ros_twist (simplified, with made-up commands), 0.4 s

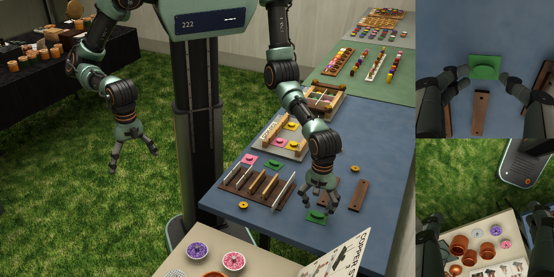R 270 -310 192, 0 0 -100, -38 92 0, 126, tips 0 -75 146, 12 74 147, -12 74 147. L 513 214 49, 3 3 -100, -70 -71 -4, 44, tips 0 31 146, 12 -30 146, -12 -30 146. Base. Camera 1248 -338 881, -81 22 -55, 29 96 -4

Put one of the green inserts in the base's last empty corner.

right_twist: {linear: {x: 0.000, y: 0.000, z: 0.000}, angular: {x: 0.00, y: 0.00, z: 0.00}}
right_gripper: {position: 0.126}
right_thumb: {thumb_x: 0.000, thumb_y: 0.000, thumb_z: 0.000}
right_index: {index_x: 0.000, index_y: 0.000, index_z: 0.000}
right_middle: {middle_x: 0.000, middle_y: 0.000, middle_z: 0.000}
left_twist: {linear: {x: -0.001, y: 0.001, z: -0.060}, angular: {x: 0.00, y: 0.00, z: 0.00}}
left_gripper: {position: 0.036}
left_thumb: {thumb_x: 0.000, thumb_y: -0.018, thumb_z: 0.001}
left_index: {index_x: 0.000, index_y: 0.016, index_z: 0.003}
left_middle: {middle_x: 0.000, middle_y: 0.018, middle_z: 0.003}
cmd_vel: {linear: {x: 0.000, y: 0.000}, angular: {z: 0.000}}
